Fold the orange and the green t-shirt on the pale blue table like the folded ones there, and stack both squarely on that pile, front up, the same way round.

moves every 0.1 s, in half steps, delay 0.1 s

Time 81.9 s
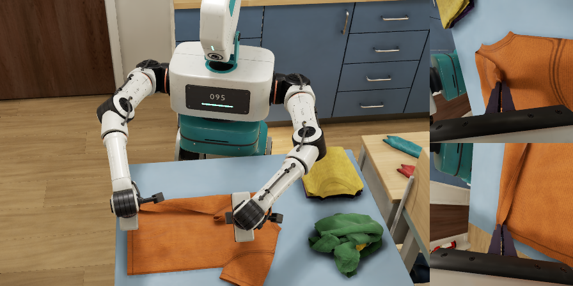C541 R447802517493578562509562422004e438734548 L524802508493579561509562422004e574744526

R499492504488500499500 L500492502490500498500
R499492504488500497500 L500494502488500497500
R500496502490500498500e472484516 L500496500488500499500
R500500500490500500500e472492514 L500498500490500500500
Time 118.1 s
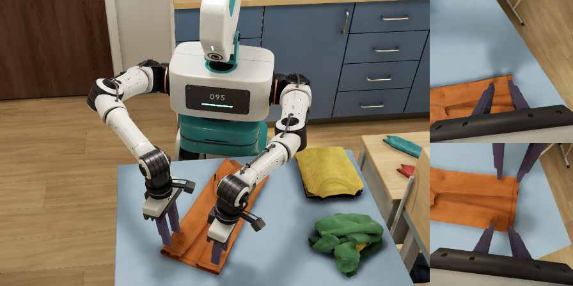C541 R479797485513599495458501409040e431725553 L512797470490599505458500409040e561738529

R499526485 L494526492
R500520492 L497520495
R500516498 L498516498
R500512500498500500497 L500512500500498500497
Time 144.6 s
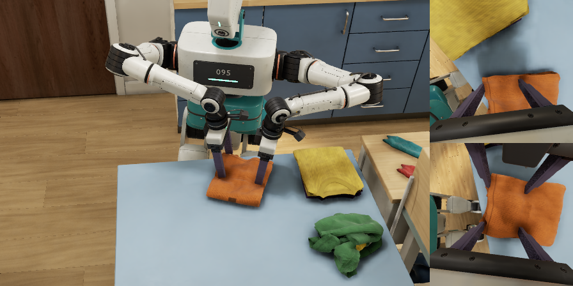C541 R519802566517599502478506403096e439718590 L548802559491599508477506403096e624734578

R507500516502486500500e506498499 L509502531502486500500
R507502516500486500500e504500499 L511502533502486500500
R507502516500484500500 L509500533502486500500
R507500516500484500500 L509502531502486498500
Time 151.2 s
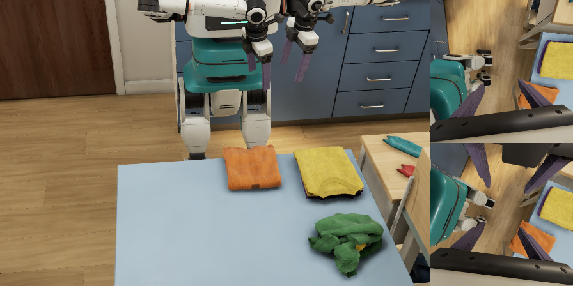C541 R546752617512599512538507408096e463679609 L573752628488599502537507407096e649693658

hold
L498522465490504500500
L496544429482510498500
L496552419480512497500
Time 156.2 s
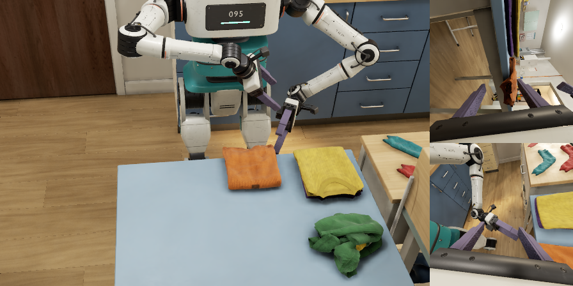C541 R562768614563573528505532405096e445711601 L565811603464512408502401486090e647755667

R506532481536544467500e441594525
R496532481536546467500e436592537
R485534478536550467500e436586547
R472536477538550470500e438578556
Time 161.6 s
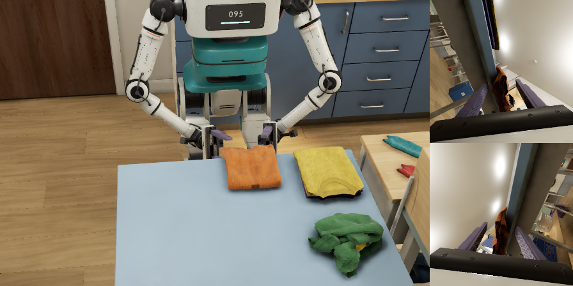C541 R523808588544456422506588453080e438788651 L553808592476456414494412547082e617781658

R500498500500500500493 L500498500500500500492
R500492498 L500490498
R499484496500500500487 L500484498500500500485
R499482496 L501482496
R501484496500500500493 L501484494500500500479
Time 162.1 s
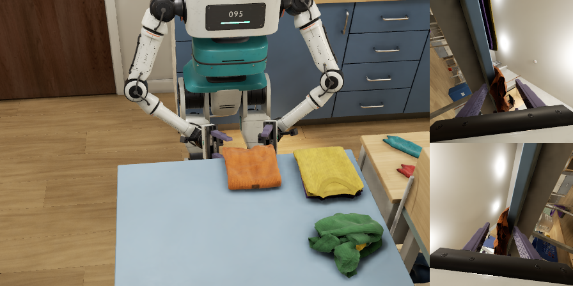C541 R523806588544456421506588454067e437787651 L553806591476456413494412547070e618780658

R501488494e494492490 L499486494
R499490494502500500494 L499490494502500500494
R499494494512500501500 L502494492512500501500
R502494492524500501493 L502496492524500503494
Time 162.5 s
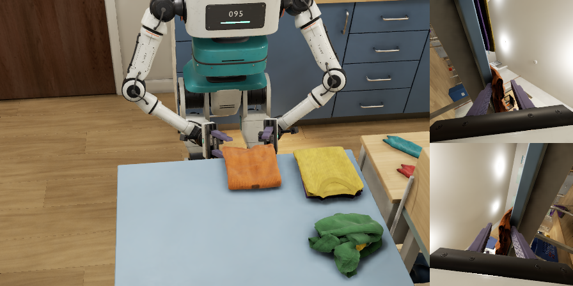C541 R523803586544458421505589455054e435786649 L553803590476458413494411545054e620778657

R500496492530500503500 L502496492528500504500
R500498492530500503494 L500498492528502502493
R502498490528500504500 L500498490528502502500e532472495
R503498488528500504494 L503498488530500503494
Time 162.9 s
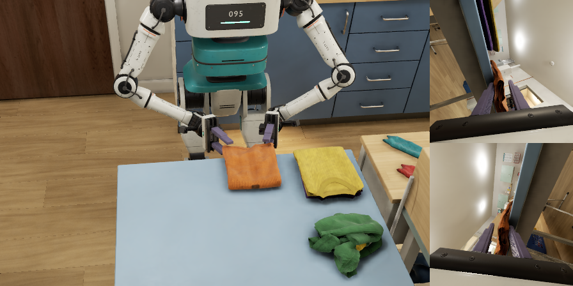C541 R523802584544477413503597476041e428783651 L553802588477476406497403525041e627773658

R501500488528500502500 L503498488530500503500
R501500488528500502491 L501498488528500504491
R502502492520498503500 L500504492520500503500
R500506498512498501490 L498508498512500501490
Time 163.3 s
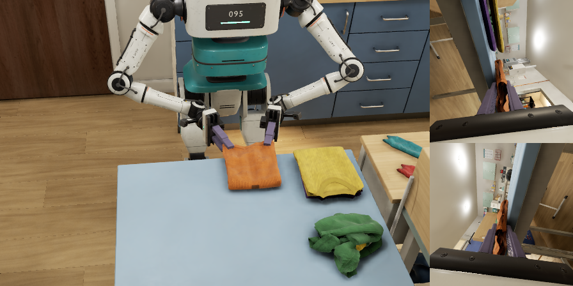C541 R523802582545497411501600497026e423780651 L554802585477497403500400503026e633767657

R500508500 L500508500
R500510500500500500492 L502510498500500500492
R500510500500500500492 L500512500500500500492
R500510500500500500495 L500510500
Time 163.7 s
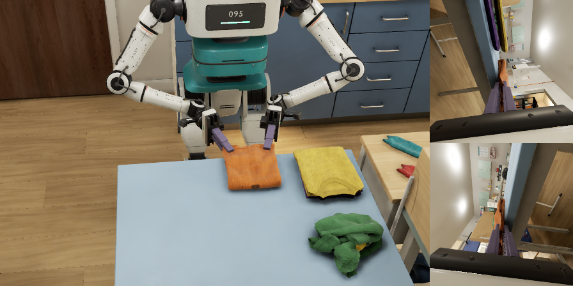C541 R523804582545500411500600500009e422780651 L554804585477500403500400500008e634767657

R500506500500500500495
hold
hold
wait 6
R500492498510502502500 L500490498510500502500
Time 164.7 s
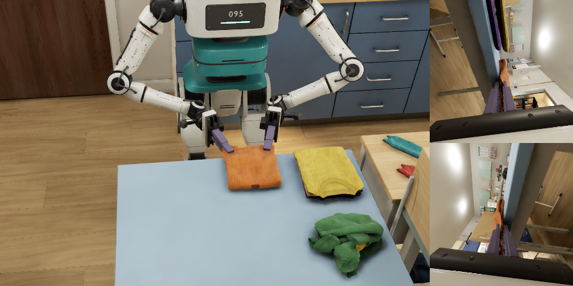C541 R523805582545500411501600500008e423780651 L554805585477500403500400500008e634767658

R499480496520502503500e484484488 L500478498520500503500
R499470494524500503500 L501470496522500503500
R501468494524498503500 L499468494522500503500
R501468494522500503500 L500468492522500503500e520464486
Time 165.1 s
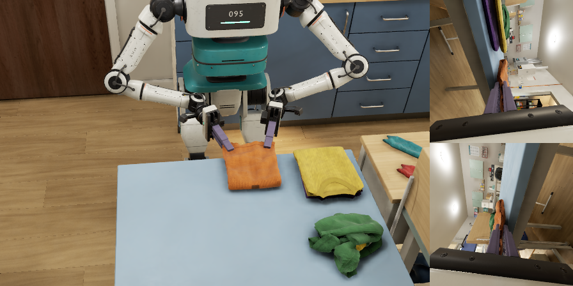C541 R523801581545511411499599512008e420777649 L554801585477511403502401489008e637763657

R500468492522500503500 L502468492522500503500
R500466490524500501500 L500466492522500501500
R500464490524500501500 L500464490524500501500
R501464488526500504500 L501462486526500504500
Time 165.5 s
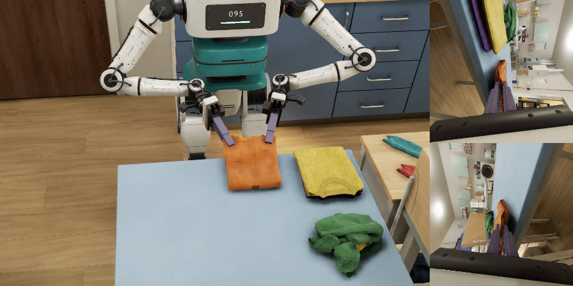C541 R524794579545527415497596529008e419773644 L554794583477527406503404472008e641755655

R502462484530500503500 L504460484530500505500
R502458482534500504500 L502458482532500503500
R503456480534500504500 L501456480532500503500
R505456479534500504500 L503456478532500503500e505426470
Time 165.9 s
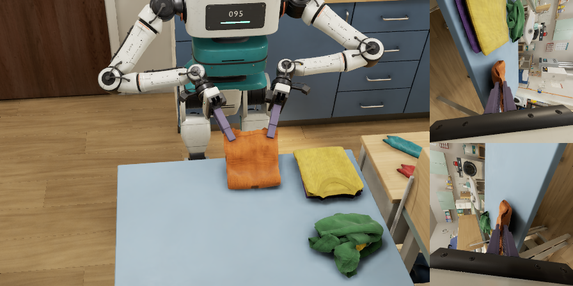C541 R524785576544546422495587548008e420767633 L554785580476546414506413452008e644744650

R505456477534500504500 L505456477532500503500
R503456476532500503500 L504456474534500504500
R501456476532500503500 L501456476534500504500
R503458476532500503500 L503458478532500503500
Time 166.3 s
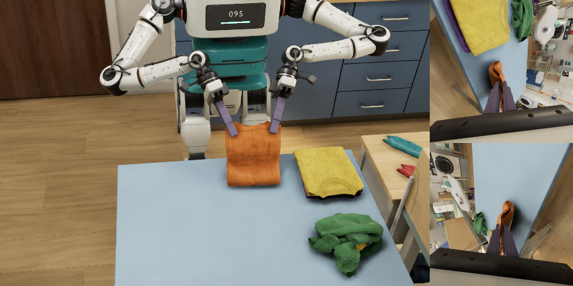C541 R525775570542564436492573568008e426757620 L555774574475564428508427432008e644729644

R506458475532500503500 L503460476532500503500
R506460473532500503500 L506458475532500505500
R506460473532500503500 L506458475532500505500
R508460475530500503500 L508460475532500503500
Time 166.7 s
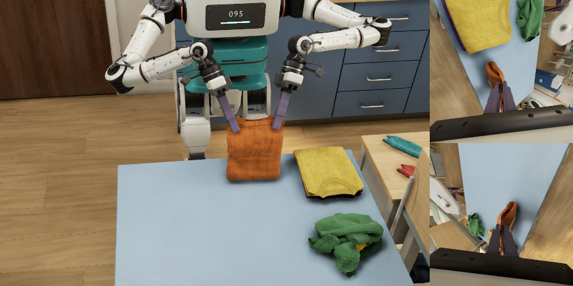C541 R526765565540579453491554583008e434747610 L556765568472579445510445417008e641718639

R509460478530500503500 L507462477530500503500
R508464483530500503500 L507466485530500503500
R510466490530500505500 L510468492530500505500
R515468497524500503500 L515470497524498503500
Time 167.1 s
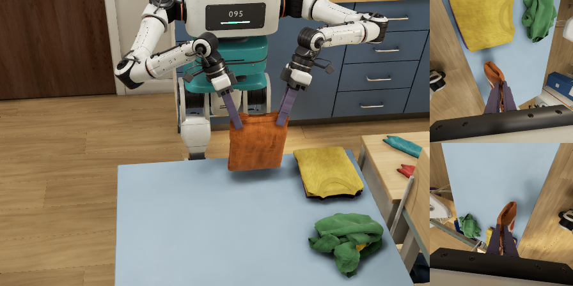C541 R527756560538589473489533594008e444737603 L558756563470589465511466406008e635712633

R524472503518500502500 L522472503518500502500
R535476508516500502500e542460487 L535474508516500502500
R546476513518500502500e542448489 L546474513516500502500
R556476515518502502500e553452492 L560478518518500502500
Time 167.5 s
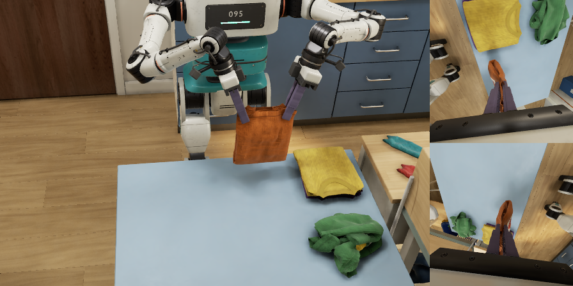C541 R533750560536592488488517598008e454729600 L563750564468592479512482402008e633709632

R565478519516502502500 L567480520518500502500
R572480525516500502500 L572482525516500500500
R569484528516500502500 L569484528516500500500
R543490520 L543490518
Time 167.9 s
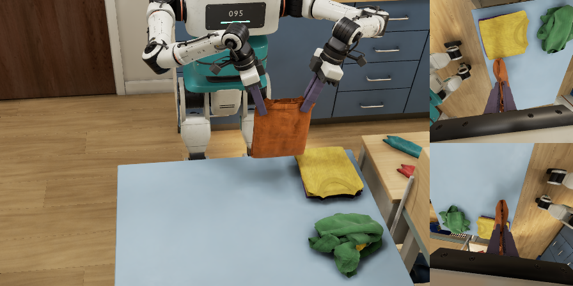C541 R547745565534594500488504599008e468719599 L577745569466594492512495401008e636708635

L515496506
R498500500
hold
hold
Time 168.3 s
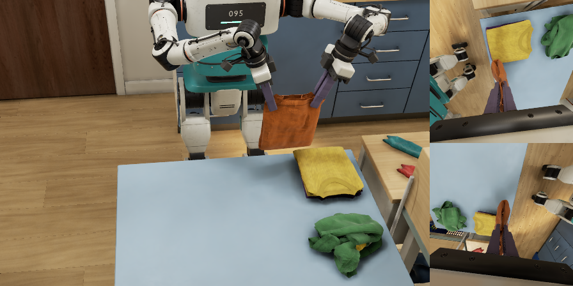C541 R552744567534594504489500599008e474718599 L583743571466594495512499401008e637708636

R500500500502500500500
R500500500 L498502500502500500500
L500502498
hold
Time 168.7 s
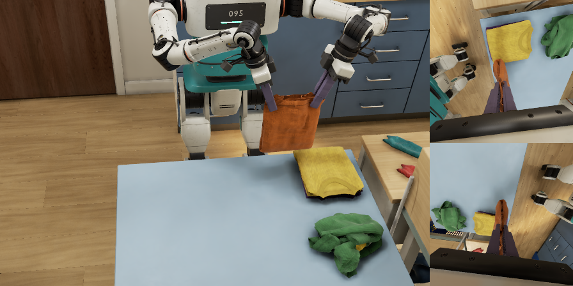C541 R552744567534594504489500599008e474717599 L583744571466594496512500401008e637708636

L500500500
hold
hold
hold
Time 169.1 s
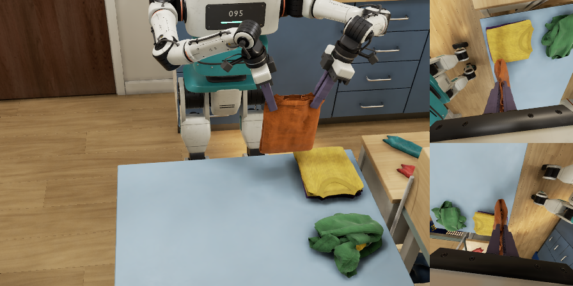C541 R552744567534594504489500599008e474717599 L583744571466594496512500401008e637708636

hold
hold
hold
hold
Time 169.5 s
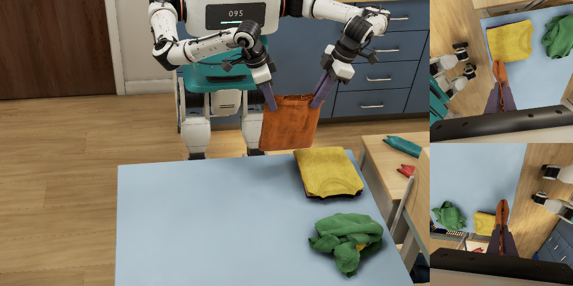C541 R552744567534594504489500599008e474717599 L583744571466594496512500401008e637708636

hold
hold
hold
hold
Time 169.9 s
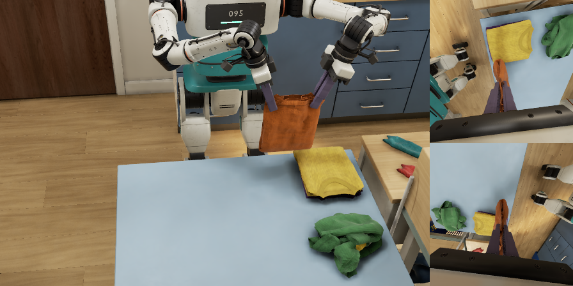C541 R552744567534594504489500599008e474717599 L583744571466594496512500401008e637708636

hold
hold
hold
hold
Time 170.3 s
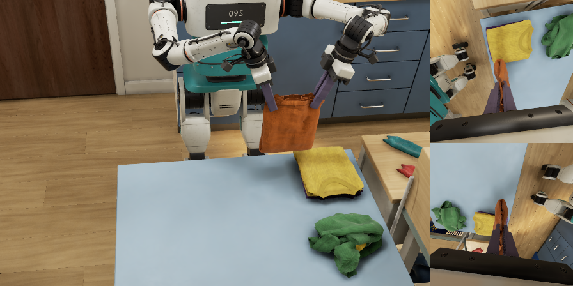C541 R552744567534594504489500599008e474717599 L583744571466594496512500401008e637708636

hold
hold
hold
hold
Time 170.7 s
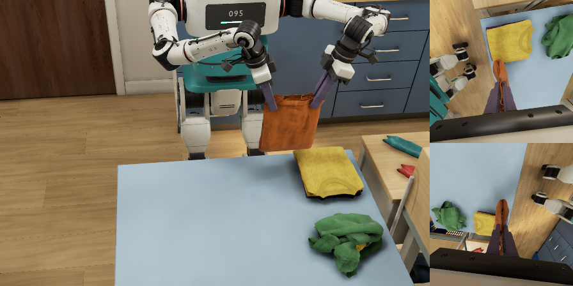C541 R552744567534594504489500599008e474717599 L583744571466594496512500401008e637708636

hold
hold
hold
hold
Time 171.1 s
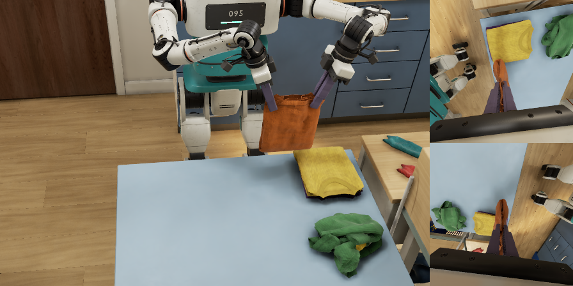C541 R552744567534594504489500599008e474717599 L583744571466594496512500401008e637708636

hold
hold
hold
B501500500
R496500501 L496500501 B502500501
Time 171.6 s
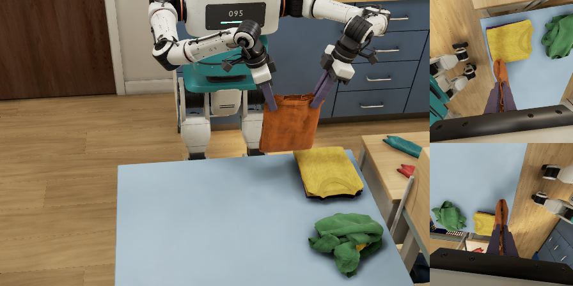C541 R552744567534594504489500599008e474717599 L583744571466594496512500401008e637708636

R493500505 L495500503 B503500504
R494500509 L494500507 B504500507
R491500510502502500500 L491500510500502500500e505494507 B506500509
R487500513502504500500 L487500511 B508500511
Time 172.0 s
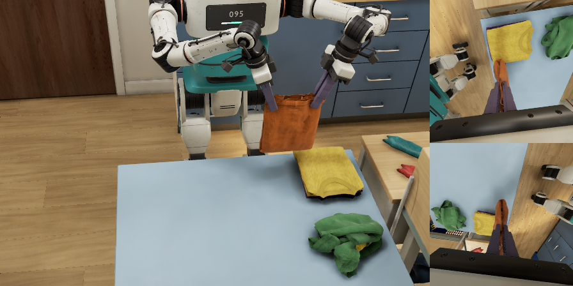C541 R553744567534594504487500599008e474718597 L583744571466594496513500401008e638708636

R482500514 L483500511500504500500 B510500514
R479500518502504500500 L479500512500506500500 B512500516
R475500519502506500500 L475500513500506500500 B513500517
R469500520502506500500 L470500514502506500500 B513500518
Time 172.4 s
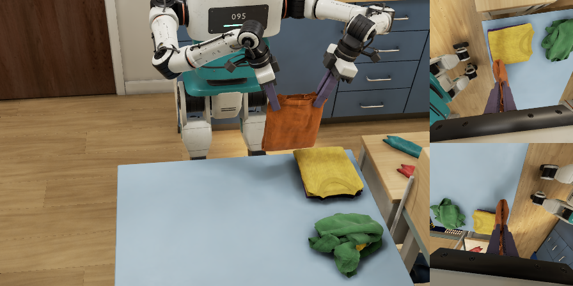C541 R555744567534594505486500599008e474721591 L585744572466594495514500401008e641707637

R465500521502506500500 L468500513502506500500 B514500520
R464500523502506500500 L466500515500506500500 B515501521
R465500521502506500500 L464500512500508502500 B515501522
R462500522502506500500 L462500514500508502500 B516500522
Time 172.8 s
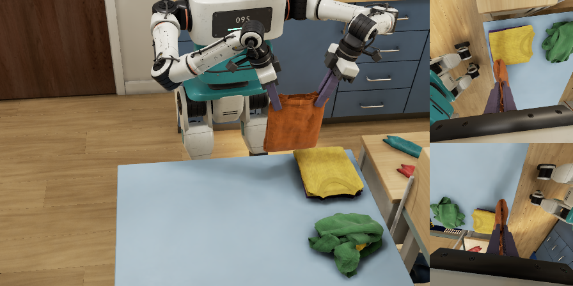C541 R556744568534594505485500599008e474724581 L586744572467594495515500401008e644707637

R458500523502508500500 L458500513500508500500 B516500522
R456500521500508500500e455508500 L457500511500508500500 B516500522
R459502519502508500500 L460500511502508500500 B515500522
R459500519502508500500 L460498511502510500500 B515501521
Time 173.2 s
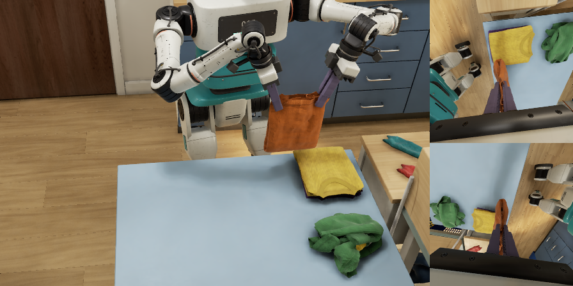C541 R556744567535594505485500599008e474727570 L586744572466594494516499401008e647707636

R459500519502508500500 L461500509500510500500 B515501520
R461500518502508502500 L463500508500508500500e490494490 B514500519
R462500514502506502500 L464500506500506500500e490494490 B512500517
R464498514502506500500 L464498506500508500500e489496487 B511500516
